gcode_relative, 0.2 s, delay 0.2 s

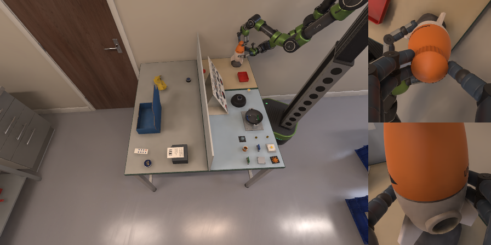R 604 -4 933, 94 23 -26, 24 -97 0, 79, tips 0 -47 145, 12 49 146, -12 50 146. L 611 -4 1037, 0 0 -100, 84 -55 0, 38, tips 0 29 144, 12 -26 146, -12 -26 146. Base. Camera 351 1461 2003, 29 -44 -85, -88 -47 -5

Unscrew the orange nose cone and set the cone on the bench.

T1 G91 G1 X0.0 Y0.0 Z0.0 A0.0 B0.0 C0.0 S64.2
T2 G91 G1 X0.0 Y0.0 Z0.0 A0.0 B-0.2 C-21.6 S43.3
